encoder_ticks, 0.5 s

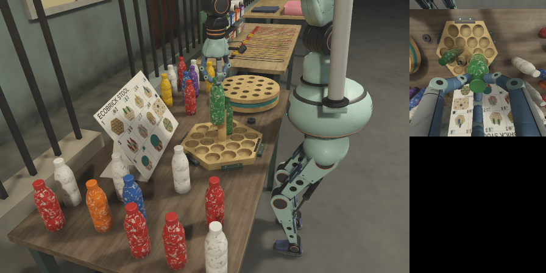R joints -44 14 108 -6 53 -12, 318 305 320, 0 -1 -100, 50 86 -1, 24, tips 0 -21 146, 17 10 145, -16 10 145. Torso joints 298. Base. Camera 12 1261 724, 30 -79 -54, -94 -33 -4
1543,2208,3281,1977,2657,1913,24,0,-21,146,17,10,145,-16,10,145,298,0,0,2048

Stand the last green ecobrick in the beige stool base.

1556,2314,3342,1962,2489,1925,9,0,-6,139,0,-1,135,-1,1,136,298,0,0,2048
